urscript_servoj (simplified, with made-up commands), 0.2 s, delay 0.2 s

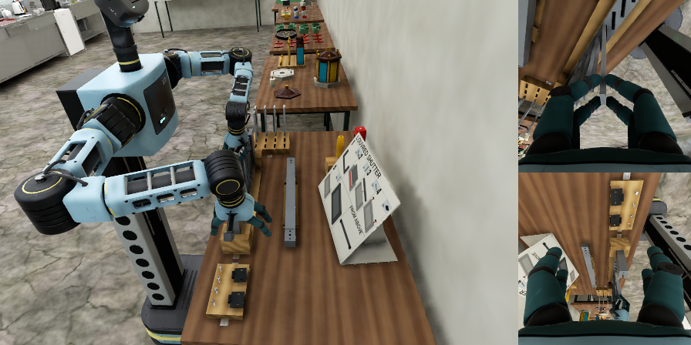R joints 121 90 -121 110 -73 84 20, 398 -364 340, 0 31 -95, -100 1 0, 112, tips 19 -66 131, 19 66 131, -19 66 131, -19 -66 131. L joints 85 31 -105 120 86 -91 128, 305 110 235, -16 25 -96, -80 -60 -2, 2, tips 19 7 131, 19 -11 131, -19 -11 131, -19 8 131. Torso joints 801. Base. Camera 528 -900 892, -11 80 -59, 99 8 -8
right: servoj([2.1182, 1.5670, -2.1160, 1.9191, -1.2716, 1.4594, 0.3478])
right: rq_move(0)
right: set_thumb([0.019, -0.066, 0.131])
right: set_index([0.019, 0.066, 0.131])
right: set_middle([-0.019, 0.066, 0.131])
right: set_ring([-0.019, -0.066, 0.131])
left: servoj([1.4805, 0.5389, -1.8328, 2.1008, 1.5048, -1.5924, 2.2307])
left: rq_move(250)
left: set_thumb([0.019, 0.007, 0.131])
left: set_index([0.019, -0.011, 0.131])
left: set_middle([-0.019, -0.011, 0.131])
left: set_ring([-0.019, 0.008, 0.131])
set_torso([0.801])
set_base([0.000, 0.000, 0.0000])

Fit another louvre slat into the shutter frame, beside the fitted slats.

left: servoj([1.4740, 0.5380, -1.8384, 2.1030, 1.4950, -1.5872, 2.2362])
left: rq_move(255)
left: set_thumb([0.019, -0.005, 0.125])
left: set_index([0.019, 0.012, 0.120])
left: set_middle([-0.019, 0.009, 0.122])
left: set_ring([-0.019, -0.010, 0.121])
set_base([0.000, 0.000, -0.0002])
